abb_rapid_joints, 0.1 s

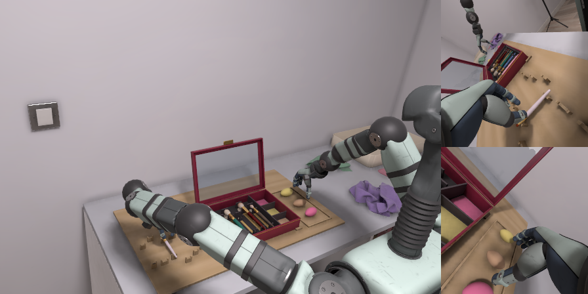R joints 145 -10 -14 107 -10 -3 13, 566 -241 929, -1 0 -100, 98 -18 0, 72, tips 13 -3 105, 18 81 105, 3 81 105, -10 83 102. L joints 114 32 17 50 -28 -76 -84, 581 302 910, 1 0 -100, 1 100 0, 6, tips 12 -26 105, 13 -53 106, 5 -37 62, -8 -34 55. Torso joints 652. Base. Camera -226 695 1670, 74 -51 -45, -53 -84 8
T_ROB_R: MoveAbsJ [145.0,-9.8,-14.1,106.8,-10.3,-2.7,13.3], vmax, fine, tool0;
T_ROB_R: g_MoveTo 71.9;
T_ROB_R: Set_thumb [12.5,-3.2,104.5];
T_ROB_R: Set_index [17.7,81.3,105.1];
T_ROB_R: Set_middle [3.4,81.4,105.2];
T_ROB_R: Set_ring [-10.4,82.6,102.2];
T_ROB_L: MoveAbsJ [114.1,32.2,16.5,49.6,-27.9,-75.7,-84.3], vmax, fine, tool0;
T_ROB_L: g_MoveTo 6.5;
T_ROB_L: Set_thumb [12.2,-25.7,104.6];
T_ROB_L: Set_index [12.7,-52.7,105.9];
T_ROB_L: Set_middle [5.5,-36.8,62.2];
T_ROB_L: Set_ring [-8.1,-33.7,55.0];
Set_torso [652.1];
Set_base [0.0,0.0,0.0];

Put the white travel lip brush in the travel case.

T_ROB_R: g_MoveTo 72.2;
T_ROB_R: Set_thumb [12.6,-3.5,104.5];
T_ROB_R: Set_index [17.6,82.2,104.8];
T_ROB_R: Set_middle [3.4,81.5,105.2];
T_ROB_R: Set_ring [-10.5,82.2,102.3];
T_ROB_L: MoveAbsJ [111.6,32.1,16.5,49.1,-28.4,-74.1,-85.3], vmax, fine, tool0;
T_ROB_L: g_MoveTo 7.6;
T_ROB_L: Set_thumb [12.3,-24.8,104.6];
T_ROB_L: Set_index [12.7,-53.4,105.9];
T_ROB_L: Set_middle [5.4,-36.9,61.8];
T_ROB_L: Set_ring [-8.1,-34.0,54.2];
Set_base [0.1,-0.1,0.0];
